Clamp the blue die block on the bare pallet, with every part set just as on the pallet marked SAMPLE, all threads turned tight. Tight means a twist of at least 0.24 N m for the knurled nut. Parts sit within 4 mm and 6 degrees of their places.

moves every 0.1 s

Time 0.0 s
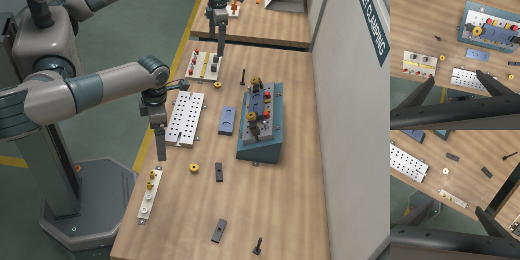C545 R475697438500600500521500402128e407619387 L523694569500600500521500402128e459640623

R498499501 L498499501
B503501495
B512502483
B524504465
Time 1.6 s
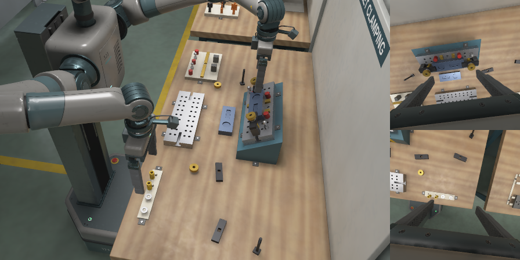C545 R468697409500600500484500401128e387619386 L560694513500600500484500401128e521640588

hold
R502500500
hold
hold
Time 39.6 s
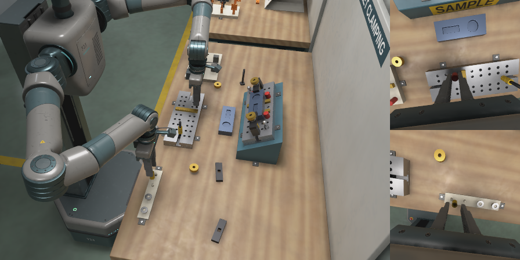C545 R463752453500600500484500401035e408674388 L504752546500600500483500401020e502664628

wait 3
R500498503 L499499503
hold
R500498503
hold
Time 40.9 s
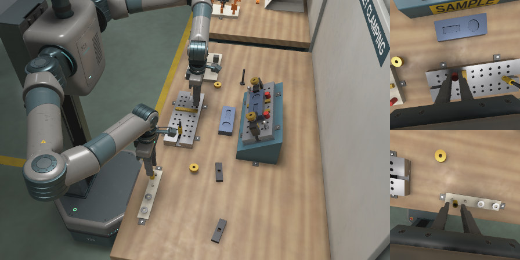C545 R464752453500600500484500401035e409674389 L504753546500600500483500401020e502665629

L499506501
L499506501
L499507501
L500507501
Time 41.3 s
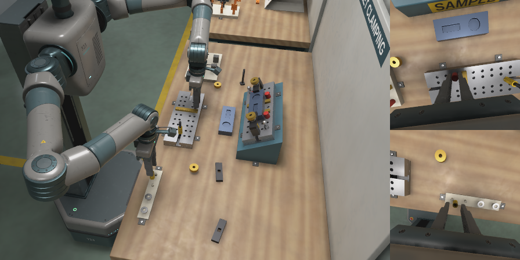C545 R464752453500600500484500401035e409674389 L504755546500600500483500401020e502666629

L499506501
Le500499499
Re501498500
hold
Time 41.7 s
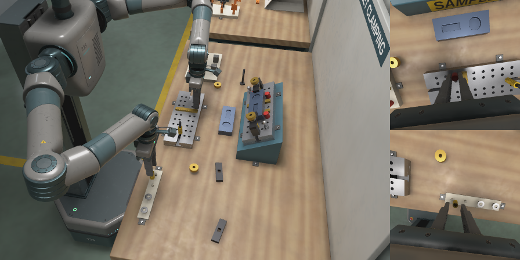C545 R464752453500600500484500401035e409674389 L504757546500600500483500401020e502667628

hold
hold
L499500501500500500510
hold
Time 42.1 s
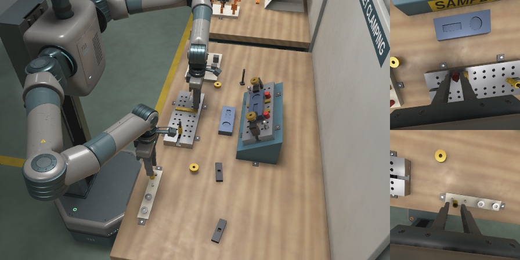C545 R464752453500600500484500401035e409673389 L504756547500600500484500401029e502666628

L499500499
hold
hold
L499494499
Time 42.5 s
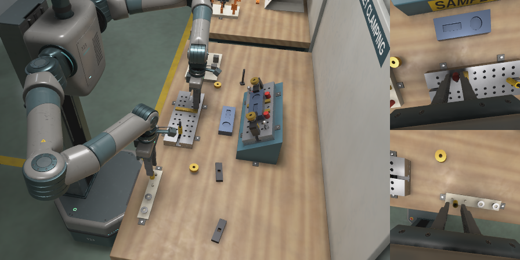C545 R464752453500600500484500401035e409673389 L504757547500600501483501401029e502666628

L499485499
L504476503
R499499501 L510471510
L518474519
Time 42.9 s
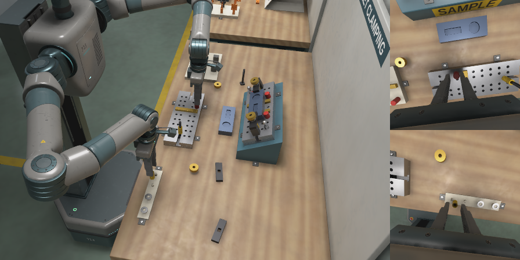C545 R463752453500600500484501401035e409673389 L506750548500600500483500401030e502663630

L526479526500500500497
L535484534500498500500
L543487541500496499500
L548488545500493499500
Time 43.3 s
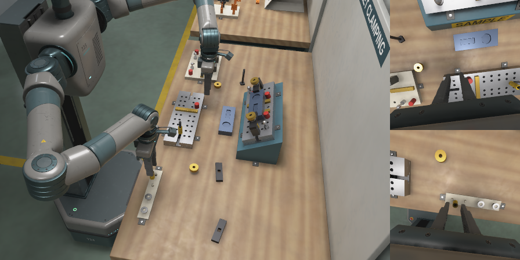C545 R464752453500600500484500401035e409673389 L518744559500600500486500401027e499661639

L550488547500490500500e491497528
L550488548500488500500
L551488548500487500500
L550488548500487499500
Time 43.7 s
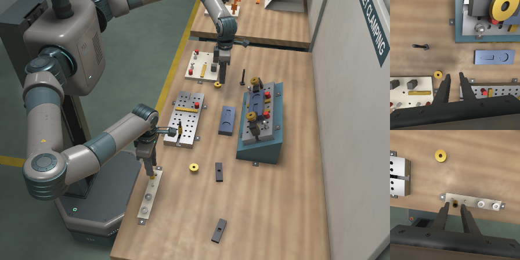C545 R464752453500600500484500401035e409673389 L534741574499600500499500400027e496660648

L551488548500487499500
L549488547501488499500
L547489544501490499500
L541493539
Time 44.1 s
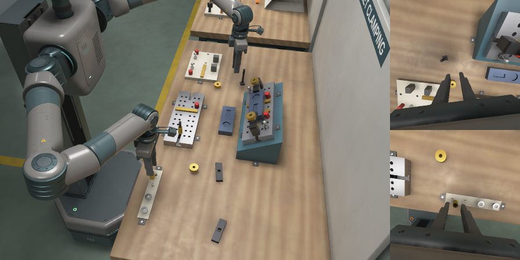C545 R464752453500600500484500401035e409673389 L551737589499600500512500401027e494661652

L536497534
L527504526500499499500
L519510518
L510511511
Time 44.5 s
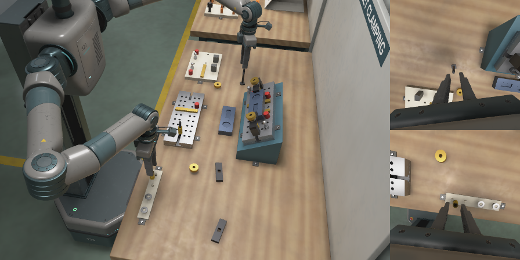C545 R464752453500600500484500401035e409673389 L560739597500600500513500401027e494663652

L504508505
hold
L499500501
hold
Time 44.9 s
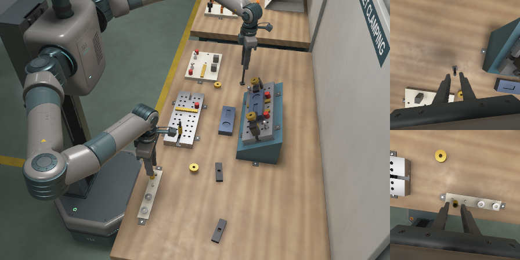C545 R464752453500600500484500401035e409673389 L560740598500600500513500401027e495664652

hold
L499506501500498500500e502502496
L499514501500496500500e503505495
L499521501
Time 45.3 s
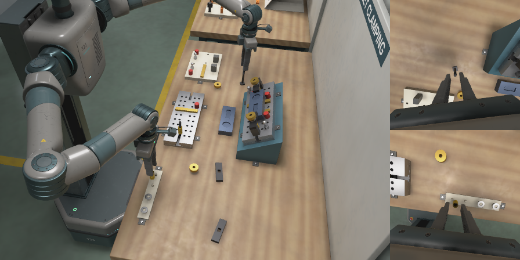C545 R464752453500600500484500401035e409673389 L560743598500600500516500401027e495664652

L499524501
L499522500
L499518501
L499511500
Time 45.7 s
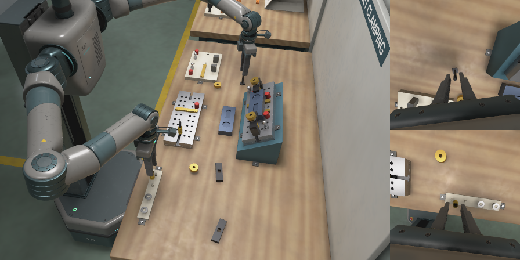C545 R464752453500600500484500401035e409673389 L560750598500600500517500401027e495668652

hold
hold
hold
L499499501500500500473
hold
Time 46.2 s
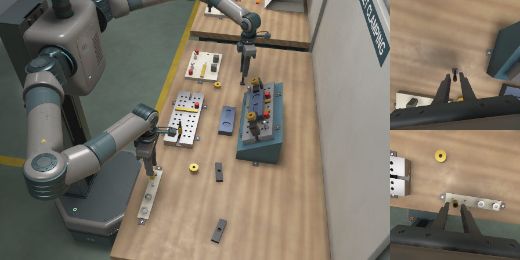C545 R464752453500600500484500401035e409673389 L560751598500600500517500401027e495668652

hold
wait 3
L498498500
L496492500
L492484498
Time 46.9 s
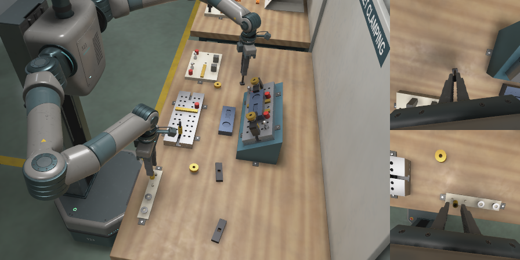C545 R464752453500600500484500401035e409673389 L560751598500600500517500401009e495668652

L483478495
L472477491
L458479486500502500500
L447482483500505500500
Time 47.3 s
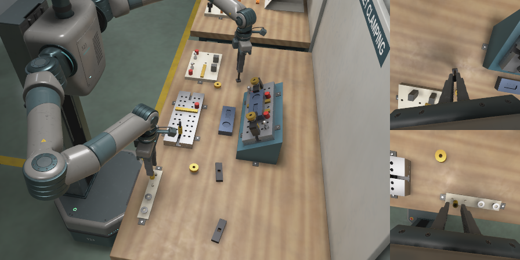C545 R464752453500600500484500401035e409673389 L553744595501600500517500401009e493664656

L440486481500509501500e491488515
L436490480500512501500e492490513
L435493479500514501500e494491509
L434494479500515501500e496493505
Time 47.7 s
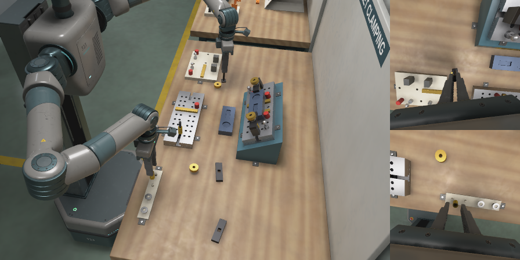C545 R464752453500600500484500401035e409673389 L533740589501600500505500400009e490660661

L435495479500515501500e497494504
L435495479500514501500e500495498
L440497480500512502500e502497496
L445500482500510502500e503496494
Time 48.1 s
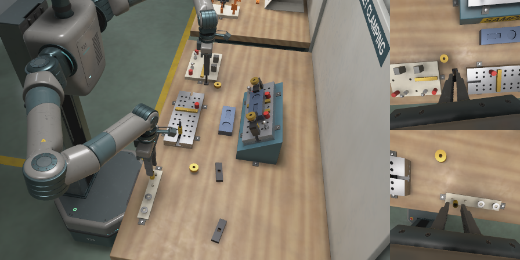C545 R464752453500600500484500401035e409673389 L513739581501600501489501401009e489658662

L455507486
L465514489499503501500
L478519493
L488521497
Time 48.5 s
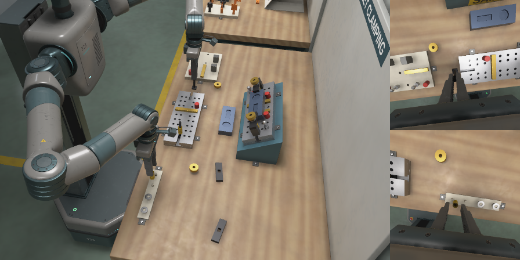C545 R464752453500600500484500401035e409673389 L501743577500600500484500401009e490659660

L495515499
L498508500
hold
hold
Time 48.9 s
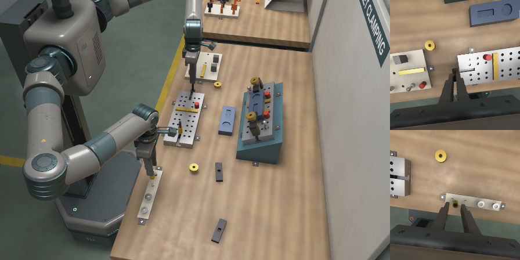C545 R464752453500600500484500401035e409673389 L500747577500600500484500401009e491661659

hold
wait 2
L499501500
L499502499
L499503498500501500500
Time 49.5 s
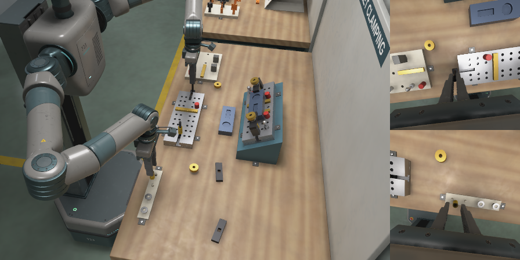C545 R464752453500600500484500401035e409673389 L499747576500600500484500401009e491662659

L499502497
L498502496
L498502496
hold
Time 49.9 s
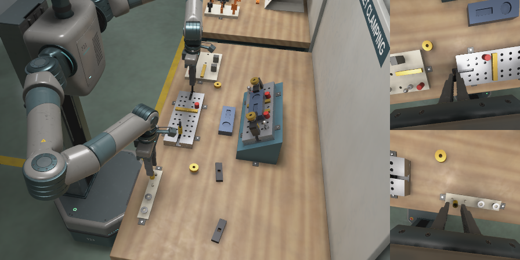C545 R464752453500600500484500401035e409673389 L499748575500600500483500401009e492662658

L499502499
L499502499
L499503499
L499502499
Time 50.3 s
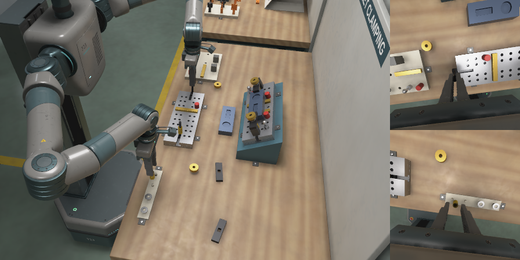C545 R464752453500600500484500401035e409673389 L499749575500600500483500401009e492663657

L498502498
L498501497500500500500
L498500495
L498499494
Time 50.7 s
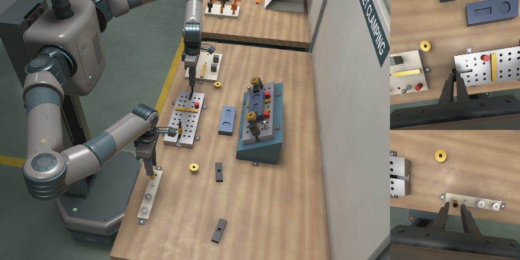C545 R464752453500600500484500401035e409673389 L499749573500600500483500401009e493663656

L498499495
L498499497
hold
hold
hold
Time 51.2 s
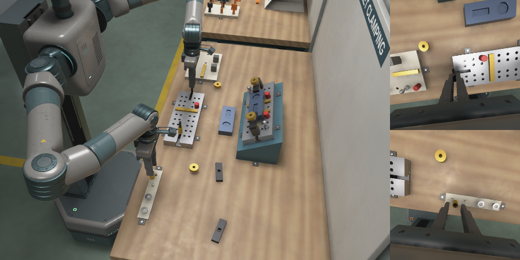C545 R464752453500600500484500401035e409673389 L499749572500600500483500401009e493663655

L498499494
L497499487
L495499480
L495499478
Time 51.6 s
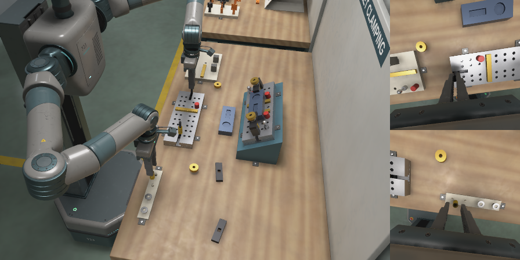C545 R464752453500600500484500401035e409673389 L498749569500600500483500401009e495663651

L495499477e509497476
L495499478
L496499482
L496499487
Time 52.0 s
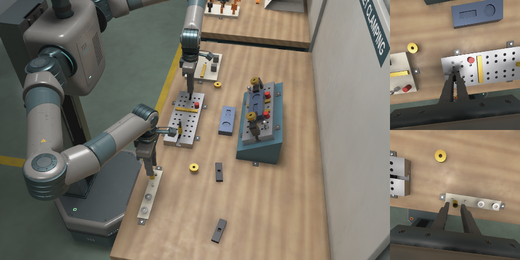C545 R464752453500600500484500401035e409673389 L497749561500600501483501401009e498662644

hold
hold
hold
L499500501500500500510
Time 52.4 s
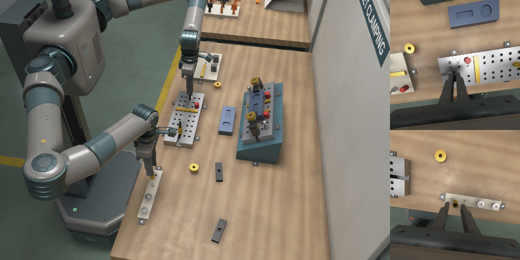C545 R464752453500600500484500401035e409673389 L497749559500600500483500401009e498662642

hold
hold
hold
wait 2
L499497501
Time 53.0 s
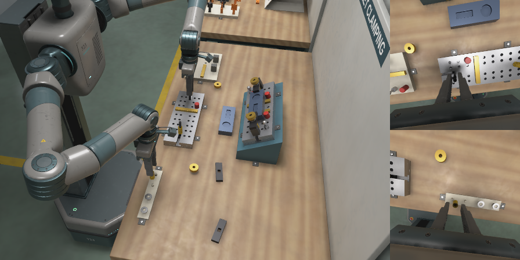C545 R464752453500600500484500401035e409673389 L497749559500600500483500401019e498662642

L499490501
L500481501
L499472504
L499468509500500500519
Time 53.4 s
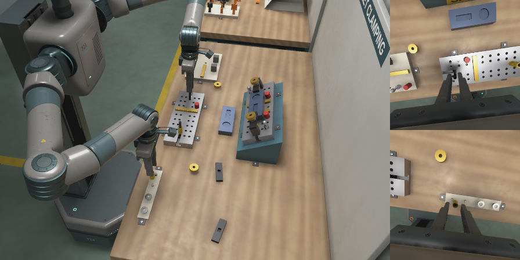C545 R464752453500600500484500401035e409673389 L497743560500600500483500401021e498659642

L499474522
L499486537
L500499553e479502551
L500508564e473507560
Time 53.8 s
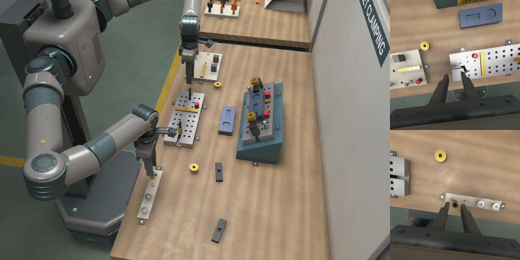C545 R464752453500600501484501401035e409673389 L497739572500600500483500401038e493657653

L500512569e468511563
L499513571e463514564
L499514569e460514562
L499514566
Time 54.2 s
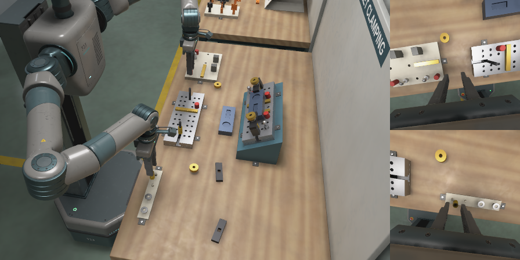C545 R464752453500600500484500401035e409673389 L497743594500600500483500401038e481660674

L499515557
L499516547
L499519533
L499519521
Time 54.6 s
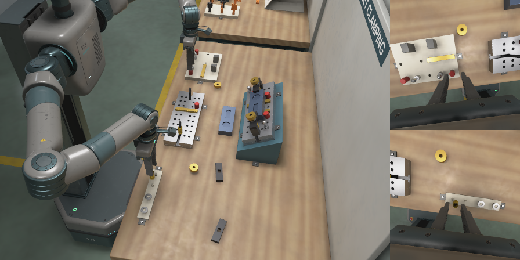C545 R464752454500600500484500401035e409673389 L496749609500600500483500401038e470665687

L500514511
hold
hold
L499500500
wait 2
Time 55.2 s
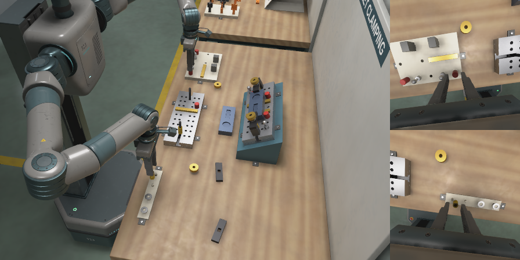C545 R464752453500600500484500401035e409673389 L496752611500600500483500401038e468668689

hold
hold
hold
L499499499
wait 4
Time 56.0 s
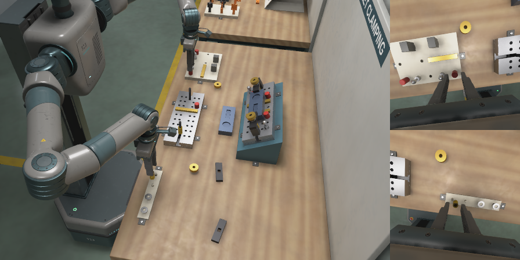C545 R464752453500600500484500401035e409673389 L496752611500600500483500401038e469667689

L499508501
L498516502499500499500
L498521502
L498519501
